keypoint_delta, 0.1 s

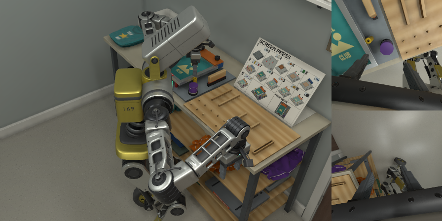R 220 996 798, 0 100 0, -81 0 -58, 60. L 142 1075 1538, 0 100 0, -2 0 -100, 80. Base. Camera 2051, 0 66 75, 100 1 0

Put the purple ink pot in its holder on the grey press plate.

done
